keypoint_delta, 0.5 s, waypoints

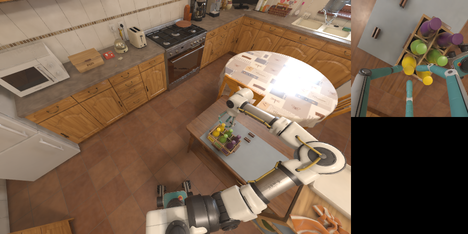R 370 772 443, 0 100 0, -75 0 -66, 38, tips 0 -26 200, 22 13 200, -22 12 200. Base. Camera 980, 0 84 54, 100 1 0

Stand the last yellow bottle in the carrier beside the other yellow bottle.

R500536500502500503496500497t500501500i499499500m501499500 B500500500
